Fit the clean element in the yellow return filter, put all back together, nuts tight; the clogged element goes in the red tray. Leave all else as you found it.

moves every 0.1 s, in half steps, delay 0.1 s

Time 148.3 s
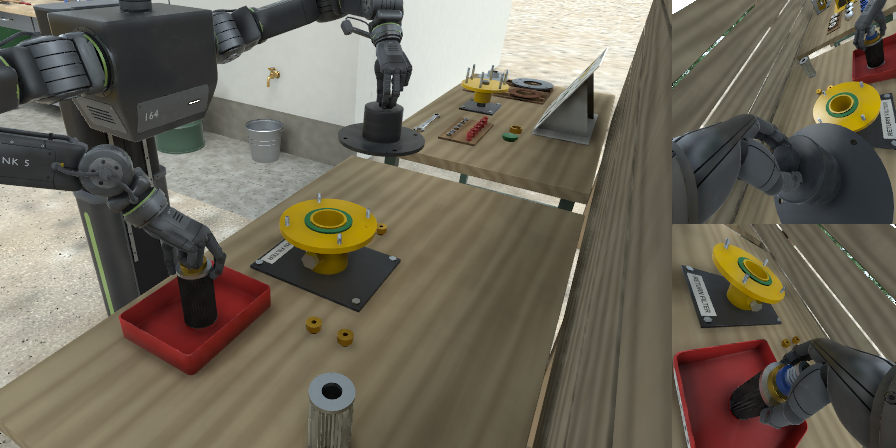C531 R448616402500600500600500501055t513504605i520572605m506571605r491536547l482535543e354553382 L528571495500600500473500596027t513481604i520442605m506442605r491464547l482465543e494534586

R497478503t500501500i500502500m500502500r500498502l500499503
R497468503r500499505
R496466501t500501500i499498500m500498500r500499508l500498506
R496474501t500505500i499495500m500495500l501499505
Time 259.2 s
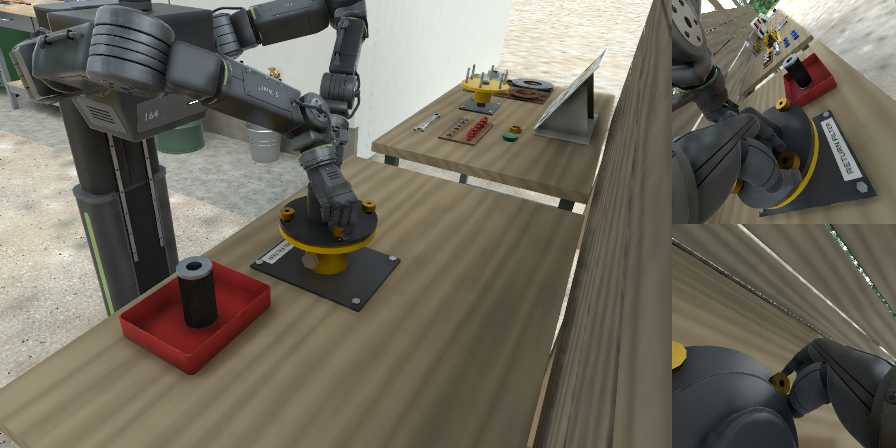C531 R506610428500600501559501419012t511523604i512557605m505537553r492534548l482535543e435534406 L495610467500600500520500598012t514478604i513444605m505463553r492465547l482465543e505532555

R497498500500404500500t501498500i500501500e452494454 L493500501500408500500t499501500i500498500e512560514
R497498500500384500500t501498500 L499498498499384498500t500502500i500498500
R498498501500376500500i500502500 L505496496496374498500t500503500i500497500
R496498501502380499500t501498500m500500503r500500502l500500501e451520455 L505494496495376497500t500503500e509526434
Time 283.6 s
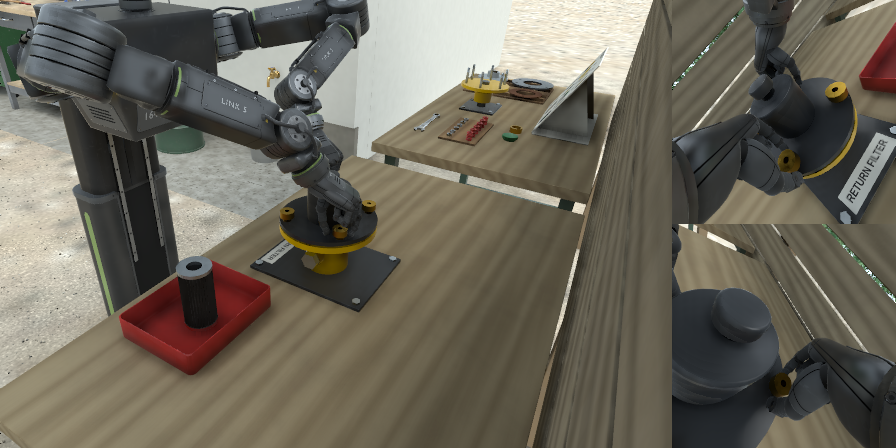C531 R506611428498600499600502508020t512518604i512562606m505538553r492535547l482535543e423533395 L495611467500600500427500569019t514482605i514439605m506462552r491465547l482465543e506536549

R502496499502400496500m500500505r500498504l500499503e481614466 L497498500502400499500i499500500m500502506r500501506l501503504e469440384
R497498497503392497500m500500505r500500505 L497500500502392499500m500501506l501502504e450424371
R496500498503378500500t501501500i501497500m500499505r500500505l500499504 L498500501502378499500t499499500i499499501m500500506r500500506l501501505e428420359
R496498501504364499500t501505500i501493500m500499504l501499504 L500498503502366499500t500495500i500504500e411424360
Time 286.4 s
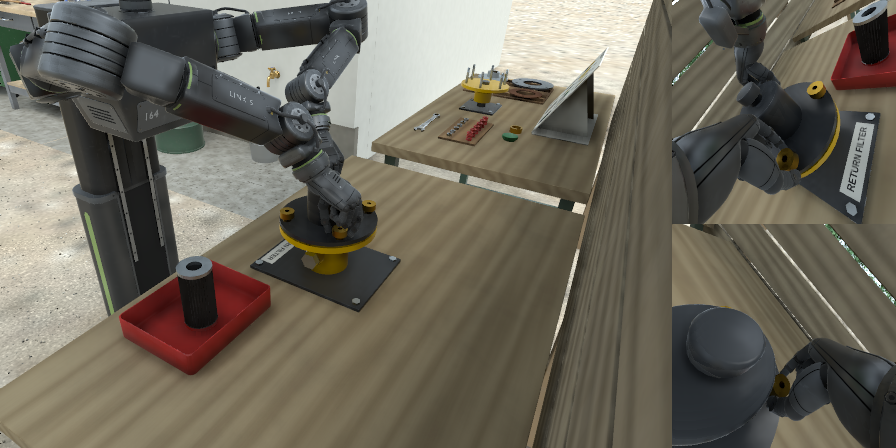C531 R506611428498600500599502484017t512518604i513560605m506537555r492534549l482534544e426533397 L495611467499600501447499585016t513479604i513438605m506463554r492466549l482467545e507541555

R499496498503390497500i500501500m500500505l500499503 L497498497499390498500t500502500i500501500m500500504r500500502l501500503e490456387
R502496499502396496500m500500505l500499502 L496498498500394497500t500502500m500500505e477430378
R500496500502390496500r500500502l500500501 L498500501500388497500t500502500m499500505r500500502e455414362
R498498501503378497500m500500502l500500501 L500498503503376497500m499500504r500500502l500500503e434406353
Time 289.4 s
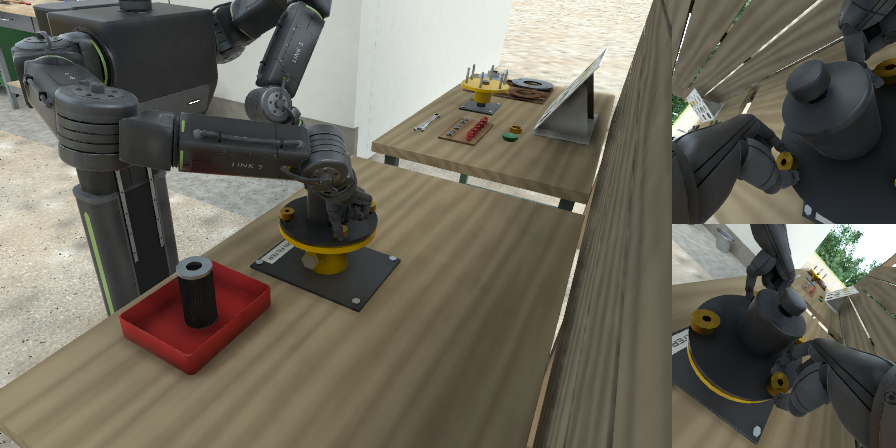C531 R507611427499600500553501585005t506528603i527553605m506538553r492535547l482535543e425553393 L495611466500600501401500483011t512477604i512445605m505463553r491465547l482465543e489514513

R498496507499594498500t516523491 L500498506498594501500t503475490e549526590
R500498500502594499500t513525490i503477491e502412517 L500498503500594500500t504479492i497523490e547534597
R497500503500478500500t506522492i503482494 L498500504500478500500t502477491e491498481
R497500508501446502500t501521492 Lt500477491
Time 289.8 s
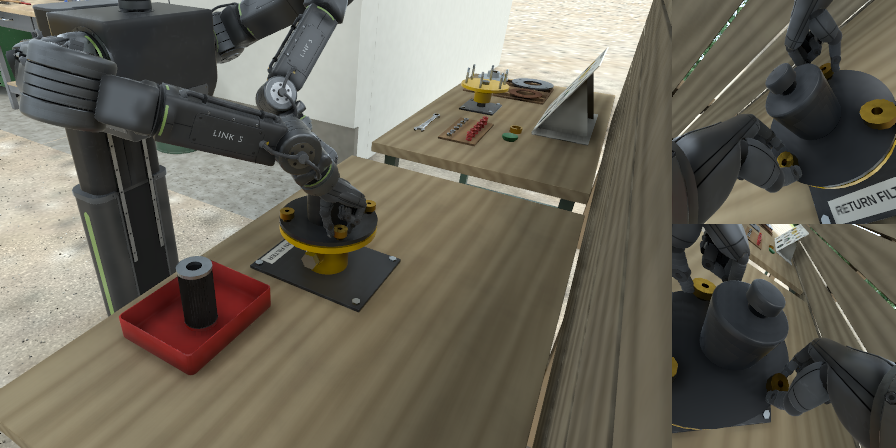C531 R506611427499600499590501543011t517524604i514556605m506538553r492536547l482535543e421539392 L495611466500600501407500538009t517475604i512445605m505462553r491464547l482465543e498519528

R495500507i498480492 L498498501t498477491
Ri502481493 Lt497478491
hold
Rt499520493
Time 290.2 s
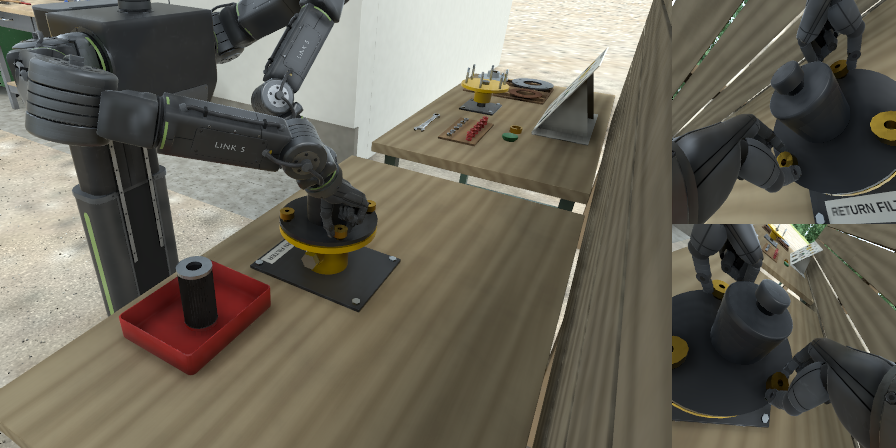C531 R506611427499600499578501562010t518524604i512556605m506538553r492536547l482535543e421546391 L495611466500600501401500516009t516475604i512445605m505462553r491464547l482465543e495517522

Rt499524491i504477491 Lt498480493i504523491
R498498507500496500500t499515496i502486496 L498498507500496500500t499487496i503514495
R497498508502486499500t500502500i500497500 L499498511500486500500t500498500i500503500
R498498510502482499500t501499500i500501500 L500498516497482500500t500501500i500499500
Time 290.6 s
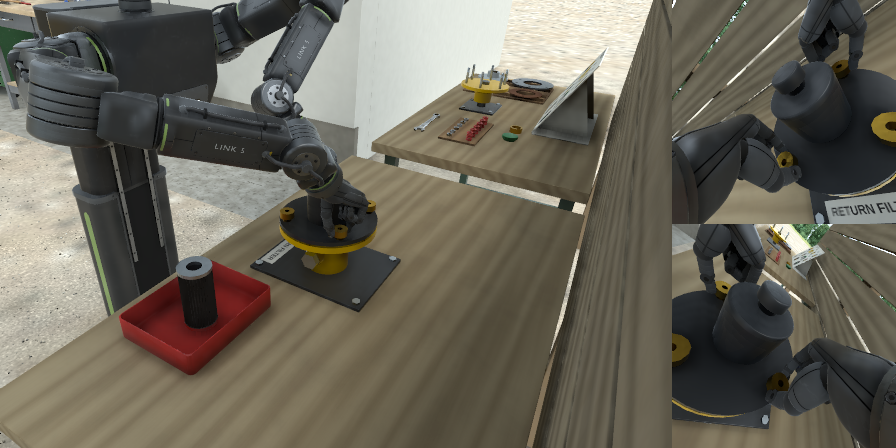C531 R506611427499600499577501563011t517524604i512556605m506538553r492536547l482535543e421546391 L495611466500600500401500515010t516476604i512444605m505462553r491464547l482465543e495517522

R497498508502486499500t501499500i500502500 L500498513499484498500t500501500i500499500
R498498507502480499500t501499499i500502499 L499498511500478500500t499501499i500499499
R498498504500452500500t501498500i500502500 L499500508500452500500t499502500i500499500e492508470
R500498503500424500500t501497499i500503500 L500500506500424500500t497504500i499497500m500501503r500500501l500500501e476502444
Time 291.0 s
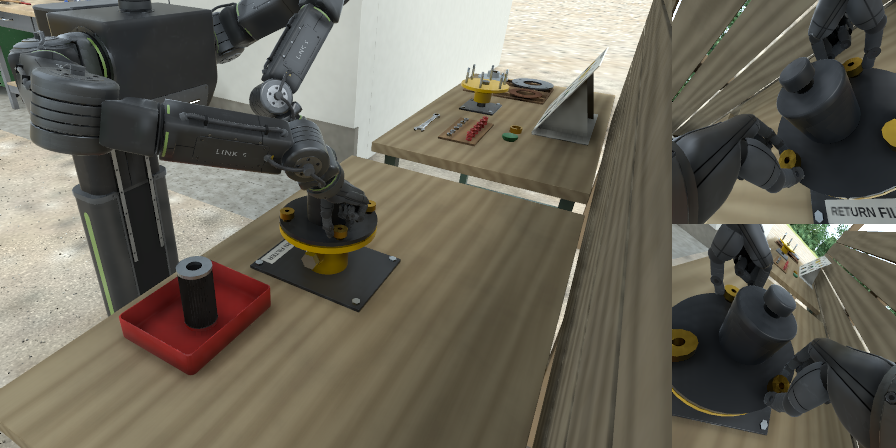C531 R506610428500600500571500571015t517521605i512559605m506538553r492536547l482535543e422549391 L495610467500600500400500505014t517479604i513441606m505462553r491464547l482465543e495517521

R500498503500404500500i500502500 L500500500500406500500t496504500i500497500m500501506r500501503l501502503e459492427
R498500501502406499500t495504500i500495500m499499509r500498509l501498507 L499500498500406500500t496501500i500505500m500501509r500502509l501502507e453488430
R497498503502426499500t495503500i501495500 L497498500500426500500t498494500i501508499r500502507e462492446
R498498504500450500500i501495500 L497496503500450500500t499499501i500502500l500500504
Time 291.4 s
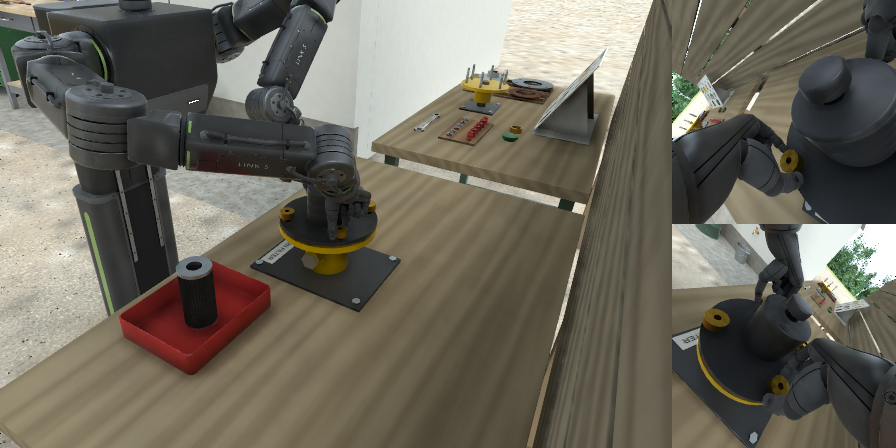C531 R506611428500600500529500596017t517519604i512560605m506537555r492535548l482534544e429556397 L495611468500600500409500458018t513482604i513439606m505463559r492466551l482467546e489516511

R498496507500474500500t499502500m500500503 Lt500496500i500501500
Rt500512497i502488496m500500499r500500499l500500499 L498498504t501493498i501509498
Rt501522493i503479492m500500497r500500497l500500498 Lt502482495i503519494m500500497r500499498l500500498
Rt501527490i503477490 Lt502479493i503522492r500500497
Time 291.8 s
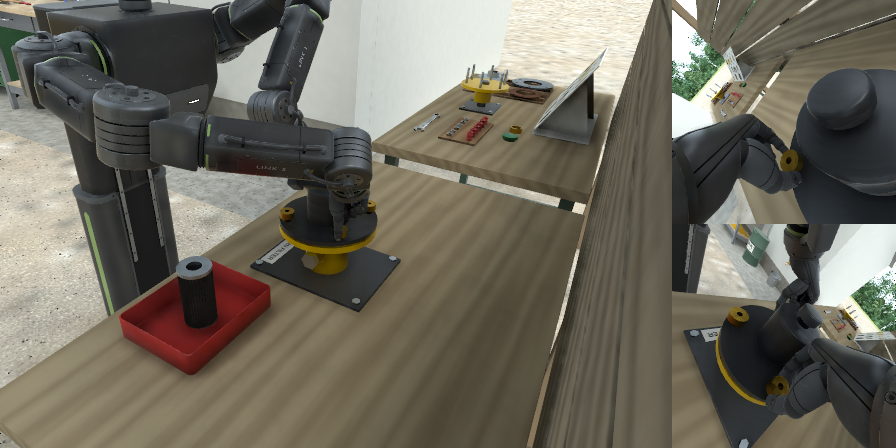C531 R506610428500600501508499600013t514520604i513555605m505536562r492534555l482533549e434557401 L495611468500600500421500439013t513480605i513444606m505463562r492467555l482467550e487516508

R498498501m500500497r500500498l501500498 L498498501500500500500t501488497i501513496l501500498
Rm500500497r500500498l501501498 Lt502489498i502511497m500500497r500500498l501499498
Rt507526491i495479491r500500498 L498498501t502486496i502514495r500500498
R495498504498518501500t511525491i493479491m500500497r500500498l500500498 L498498501500518500500t502489497i502511497m500500497r500500498l500500498
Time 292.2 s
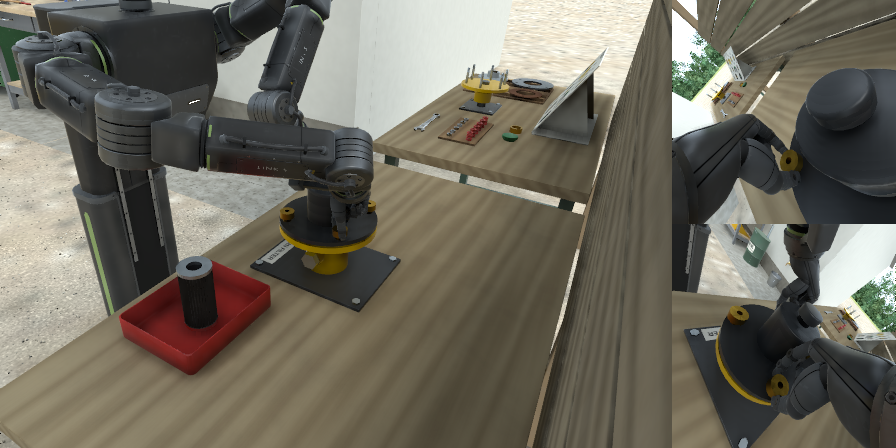C531 R506611428500600501508499600008t507523603i524551604m505537558r492534552l483533547e434557401 L495611468500600500421500439012t512479604i513445605m505463559r492466552l482467548e487516507

R497498503498542501500t513525490i494479490r500500498l500500498 L498498501500542500500m500500497r500500498l500500498
R498498504500560500500t514526490m500500498r500500498 L498498501500560500500r500500498
R500498503500568500500t512521493i498483493m500501498r500500498l500500498e453482461 L498498501500568500500m500500498r500500498l500500498
R498498501502570499500t507520493i501485494r500501498l500501499 L498498501500570500500t500489497i502513496m500500498r500499498e516490537
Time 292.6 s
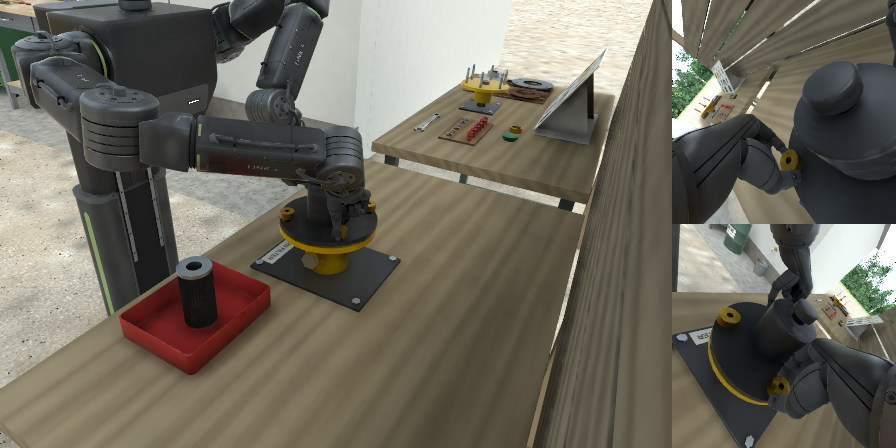C531 R506610428499600500526500596011t513522604i514554605m505537555r492534550l482534544e430556398 L495611468500600500411500455012t514479604i513444605m506463555r492466550l482466545e487515509

R497498503502570499500t503523492i503483494 L497498503500570500500t500488497l500499498e533506551
R495498504500570500500t501525491i503480492 L497498503500570500500i502514496m500499498e548524565
R495498504500570500500i504478491r499501499l500501499 L497498503497570500500m500499499r500499499e554534575
R497498505500572500500 L497498503497570500500t500485496i503518494
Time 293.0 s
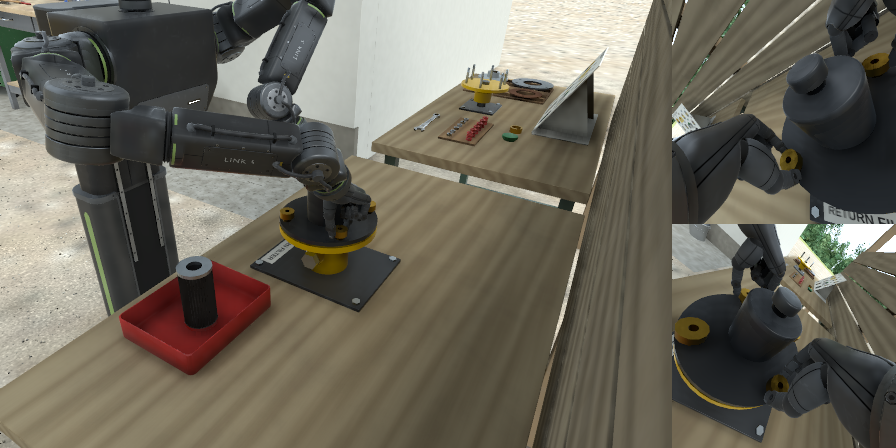C531 R506611428500600500563500578011t517522604i513555605m505538553r492535548l482534543e423551392 L495611467500600501400500495012t514478604i513444605m506463553r492466548l482466543e491515517

R495498504500572500500t502525490r500501499 L497498503497570500500t500483495i504520493l500499500e537524571
R495498504500570500500 L497498503500570500500t500480493i504523491r499499499e537532576
R495498504500570500500e509438519 L497498503500570500500t500478492i504525489e540544587
R495498504500570500500e509466513 L497498503500570500500t501477491i504527488e539552591
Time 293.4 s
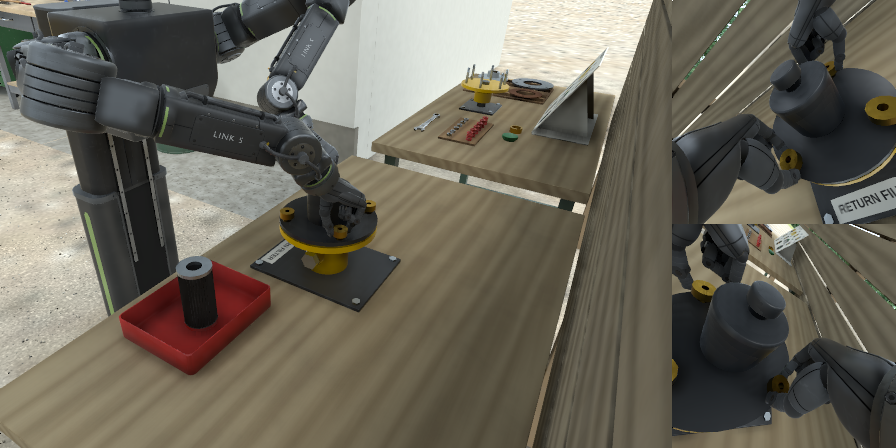C531 R506611428499600500589501545011t515522604i513555605m505538553r492536547l482535542e421540392 L496611467500600500407500536011t513477604i513444605m506462552r492465547l482465543e498519530

R495498504499570498500e509492508 L495498504498570501500t501478492e533554590
R497498503499572498500 L495498504498570501500e525554587
R498496501500572497500 L494498502498570501500e517550578
R498496501500560497500 L494498502500558500500
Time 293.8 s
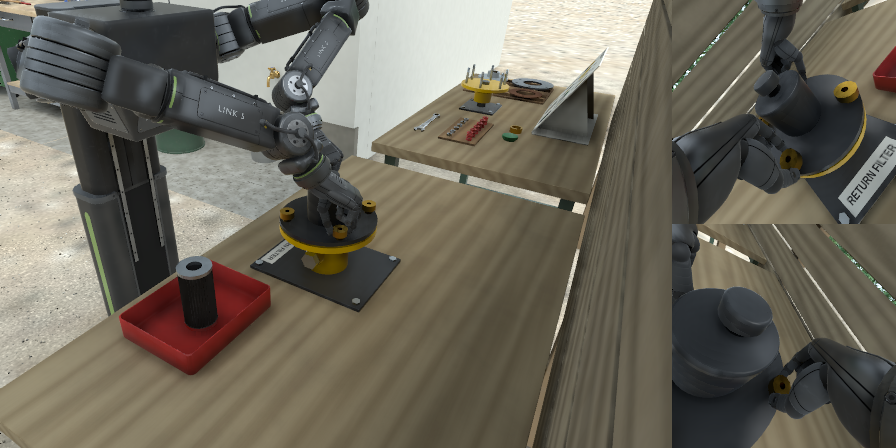C531 R506611428499600500599501511011t512523604i513555605m505538553r492536547l482535542e422536393 L496611467500600500426500567011t513476604i514444605m506462552r491464547l481465543e504528545

R498496501499544498500 L494498502498544501500
R497496500499532498500t511525491i503477491 L494498502498532501500e501512523
R497496500497528500500 L494498502498526501500
R496498501500496500500t513525490 L496498501500496500500e500500494
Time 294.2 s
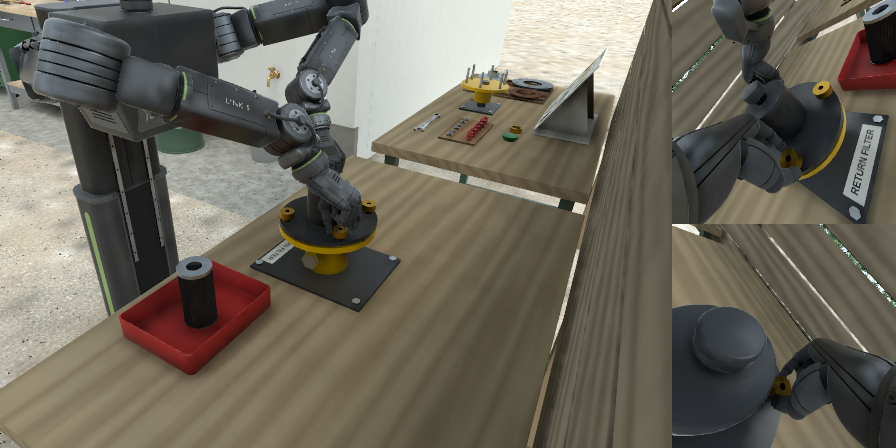C531 R506611428500600501597500477011t509523604i514555605m505538553r492536547l482535542e424537395 L496611467500600499453501588010t516476604i513444605m506462552r491464547l481465543e505531552

hold
Lt496479492
Rt513526490i503478491
R497498503
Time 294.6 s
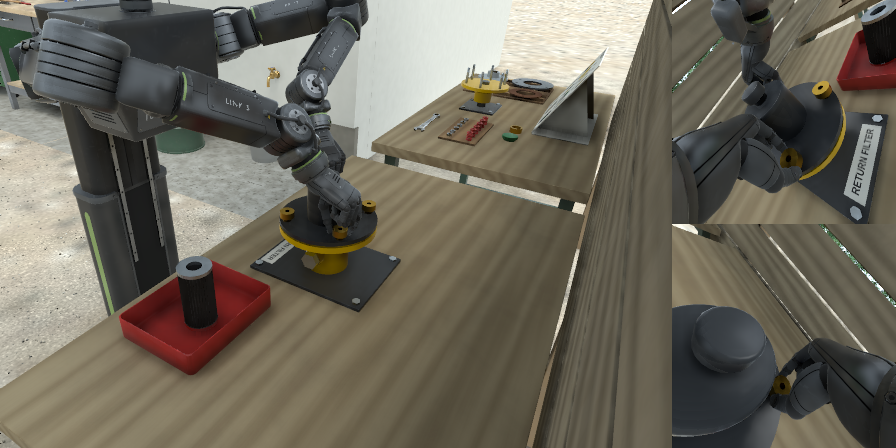C531 R506611428500600501598500479011t510523604i514555605m505538553r492536547l482535542e424537395 L496611467501600499452501588011t516476604i514444605m506462552r491464547l481465543e505532552

Rt510520494i500481493 Lt497484494i502521492
Rt502507498i494492497 L494498502501490502500t499494498i501507498
R498496510t497499500i493501500 L494498502501482502500t501500500i501499500
Rt498499500i497501500 L494498502501482502500t501501500i501498500
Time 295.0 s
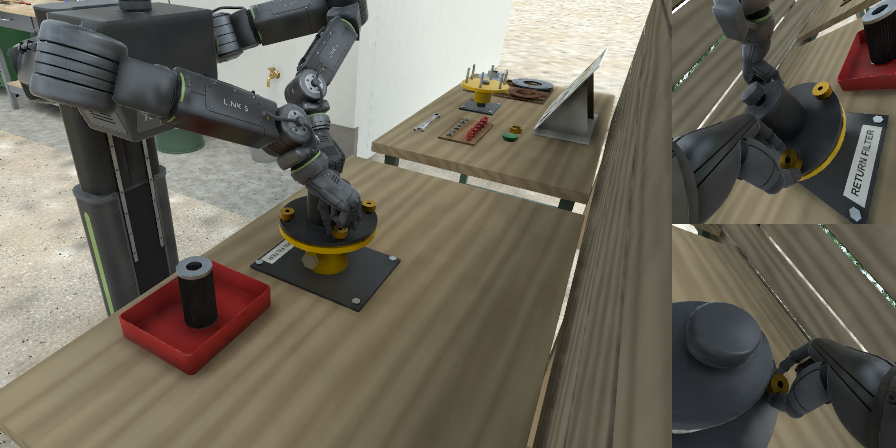C531 R506611428500600501598500479011t512522604i518555605m505538553r492536547l482535542e424537395 L496611467501600500451501587011t515477604i512444605m506462552r491464547l481465543e505532552

R497494503t500498500i499502500 Lt501502500i501499500
R497486500t501498500i500502500 L496498501501496502500t501502500i501499500
R496474498t501494500i500505500m500500501r500499501l500499501 L497498500t500504500i501498500
R488464486500492500500t502495500i499506500m500499505r500498503l501498502 Lt500503500
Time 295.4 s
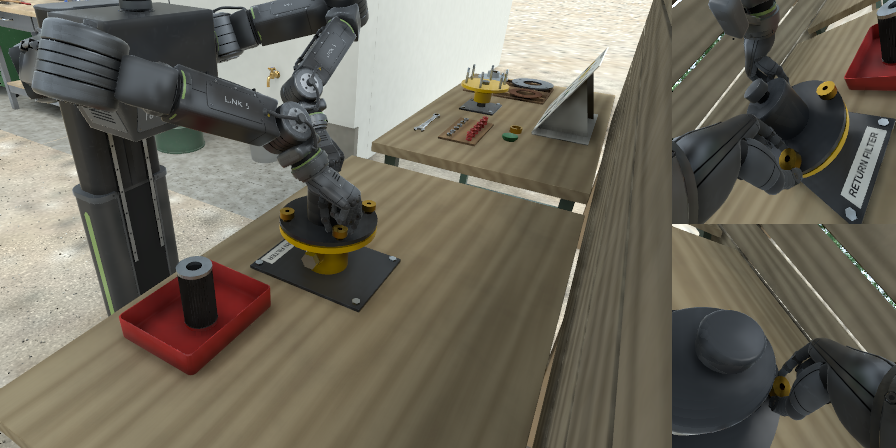C531 R506610429500600501598500479015t510520604i515558606m505538553r492536547l482535542e424536395 L495610467500600500444500583015t516479604i513440606m506462552r491464547l481465543e505532551

R481460472500484500500i498504500m500500505r500499505l500499503 L498500501500492500500
R471464451500472500500m500500505l500499503 L497500500500458500500t498501501i499500500m500501504r500501503l501502502e502504469
R462472438500464500500m500500505r500500502l500499505 L497500500500418500500t498501501m500502506l500501502
R457476429499458498500r500501503e429494464 L496498498500388500500m500501507r500502506l500501503e493494403
